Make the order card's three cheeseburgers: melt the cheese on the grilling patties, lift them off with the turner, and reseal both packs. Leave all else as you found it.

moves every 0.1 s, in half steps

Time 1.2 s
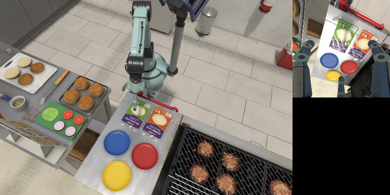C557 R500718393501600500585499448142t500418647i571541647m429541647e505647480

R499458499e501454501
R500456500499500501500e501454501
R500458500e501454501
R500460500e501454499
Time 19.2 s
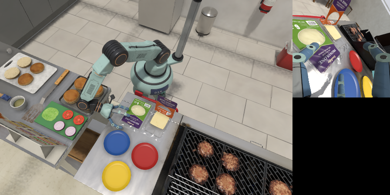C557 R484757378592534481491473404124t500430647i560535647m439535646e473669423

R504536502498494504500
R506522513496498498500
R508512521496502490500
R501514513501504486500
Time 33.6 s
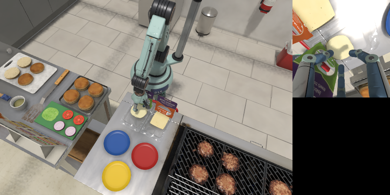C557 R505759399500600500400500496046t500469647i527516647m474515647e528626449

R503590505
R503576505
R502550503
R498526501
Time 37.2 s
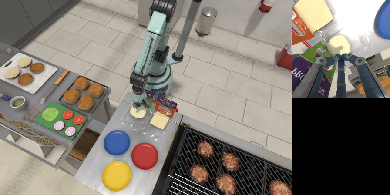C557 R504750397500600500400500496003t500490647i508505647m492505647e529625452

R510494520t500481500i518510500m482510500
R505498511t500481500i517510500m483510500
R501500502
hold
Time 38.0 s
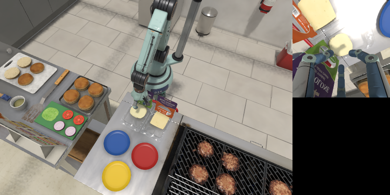C557 R505749399500600500400500496046t500469647i527515647m473515647e530624455

hold
R501534502501500502500
R502570503
R503590501
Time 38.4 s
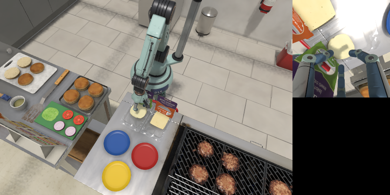C557 R505759400500600500400500496046t500469647i527515647m473515647e528626449

R503592501
R501574502
R500550500
R500526500
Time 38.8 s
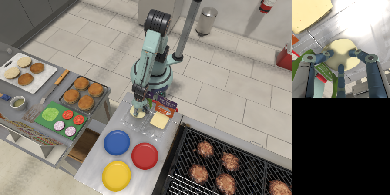C557 R505773400500600500400500496045t500469647i526515646m473515646e523632435

hold
hold
R500508500
Rt500506500i496497500m505497500
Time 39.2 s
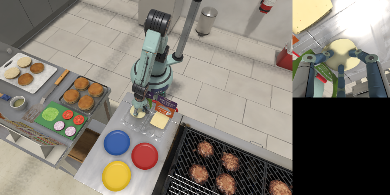C557 R505773400499600500400499496045t500469647i526515646m473515646e523632435

Rt500512500i490494500m510494500
R500506500t500512500
Rt500502499i498499499m502499499
Rt500506498i492495497m508495497
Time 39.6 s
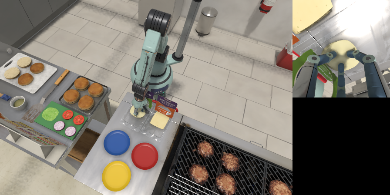C557 R505772400499600500400499496033t500477647i522513647m478513647e523632435

Rt500509496i488493495m513493495
Rt500511497i486492495m514492495
hold
hold
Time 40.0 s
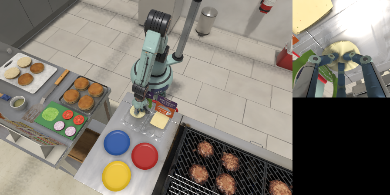C557 R506773400500600500400500496012t500484645i511507643m489507643e523632435

Rt500505498
Rt500505498i496498499m503498499
hold
R500500500
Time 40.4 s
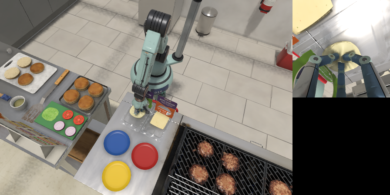C557 R506773400500600500400500496010t500485644i510507643m490506642e523632435

Rm503498499
Rt500505499i496497498
hold
R498500501
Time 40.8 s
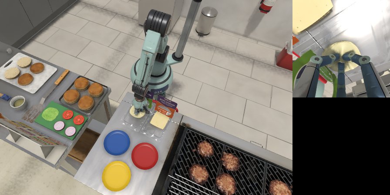C557 R506773400500600500400500496008t500487644i510506643m490506643e523632435

Rt500504499i495497498m504498499
R500496500
R499480498
R498460497t500505498i494497498m505497498
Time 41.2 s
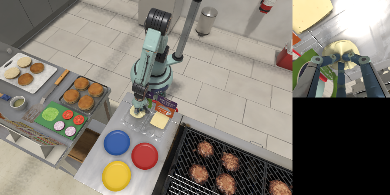C557 R505770400500600500400500496007t500488644i510506643m491505643e524631437

R494434490
R490418483
R488418481i494497497
R491432485t500505498
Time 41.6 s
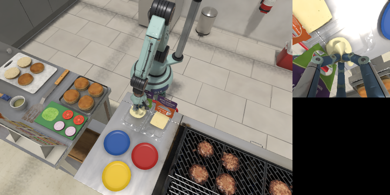C557 R503754396500600500400500496006t500488644i509505644m491505644e528626448

R495460491
R498488497m506497497
hold
hold
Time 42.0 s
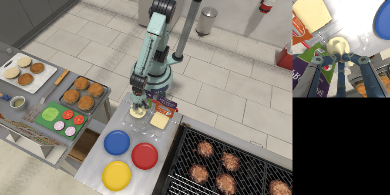C557 R503750395500600500400500496006t500489644i509506644m491505644e529625451

Ri494496497
B504504499
B512511498
B522519497
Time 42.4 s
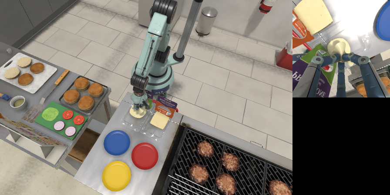C557 R506750394500600500400500497006t500489645i509505644m491505644e531625450

B529526497
B531528496
B528525496
B521519497
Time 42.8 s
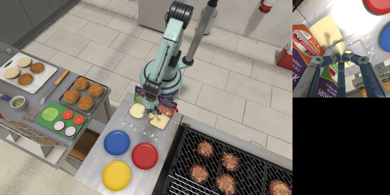C557 R521750386499600500400499498006t500489645i509505644m491505644e546625442

B512511498
hold
hold
hold
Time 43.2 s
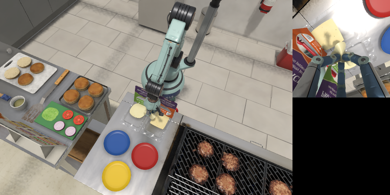C557 R522750386500600500400500498006t500489645i509505644m491505644e550625440

hold
hold
hold
hold
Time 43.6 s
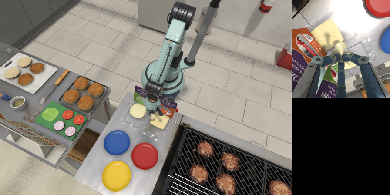C557 R523750385500600500400500498006t500489645i509505644m491505644e549625441

hold
hold
hold
R528498477
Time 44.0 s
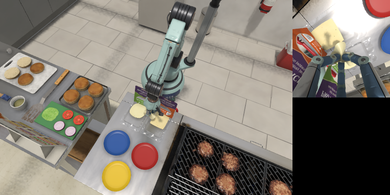C557 R523750385500600500400500498006t500489645i509505644m491505644e549625441

R559496455
R578494440
R583494437
R587494435
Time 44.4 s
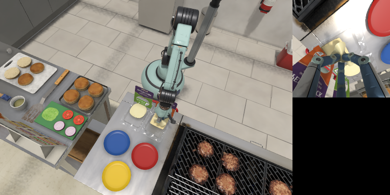C557 R540749372499600500400499498006t500489645i509505644m491505644e553626436

R589494431
R587494432
R589494431
R586494431
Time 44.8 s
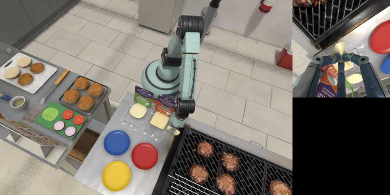C557 R560748358499600501400499498006t500489645i509505644m491505644e558630427

R583496430
R577496424
R571496419
R564496411
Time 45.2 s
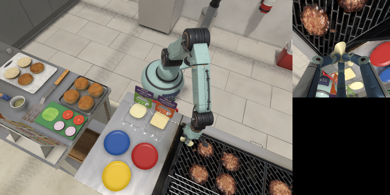C557 R576747341499600501400499498006t500489645i509505644m491505644e564637416

R554498406
R543498401
R532498399
R526500393
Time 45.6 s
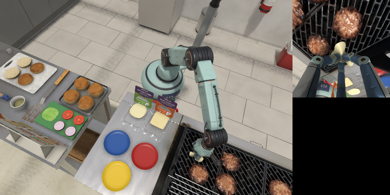C557 R585746320500600501400500498006t500489645i509505644m491505644e569650401

R521500396
R518500413
R513500435
R507498462
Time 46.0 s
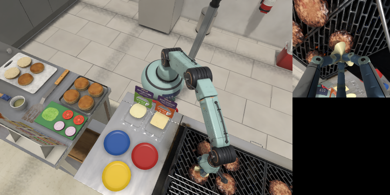C557 R589747303500600501400500497006t500489645i509505644m491505644e572668387

R503498486
R501498497
hold
hold
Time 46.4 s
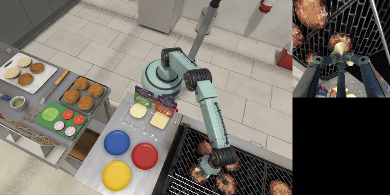C557 R589747302500600501400500497006t500489645i509505644m491505644e572670386

R505528497
R508558495
R509568492
R506558494
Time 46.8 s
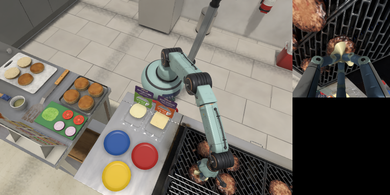C557 R591758301500600501400500497006t500489645i509505644m491505644e573674384

R503550498
R500540500
R498526501
hold
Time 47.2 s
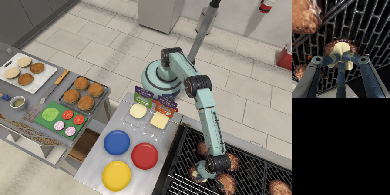C557 R591765301500600500400500498006t500489645i509505644m491505644e574678382

R500500500
hold
hold
R500506500
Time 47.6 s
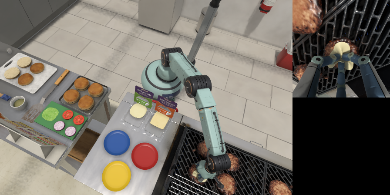C557 R591765301500600500400500498006t500489645i510505644m491505644e574677382

R500510500497502499500
R500508500
R500504500500500500500
hold
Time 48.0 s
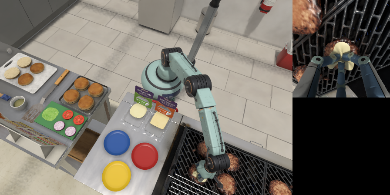C557 R591766301500600499400500498006t500489645i510505644m491505644e573677383

hold
R500506500
Rt500505498
R500506500t500501499i498499499m502499499
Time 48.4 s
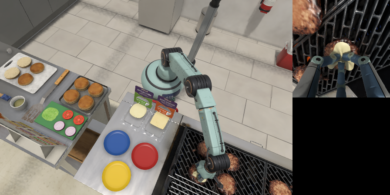C557 R591766301500600499400500498006t500489645i510505644m491505644e574677382

Rt500493501i505503501m494503501
Rt500488502i511506503m489506503
Rt500487502i511507502m488507503
Rt500488502i511507502m488507503
